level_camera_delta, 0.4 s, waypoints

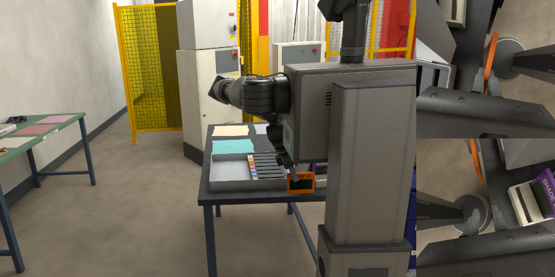R 502 553 1171, -57 82 0, 1 0 100, 28. L 317 569 1173, 34 94 -1, -3 0 -100, 9. Base. Camera 662, -2 31 95, 100 6 0

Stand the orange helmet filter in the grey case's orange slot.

R543480607500490500500 L407458579500500500497 B500500500
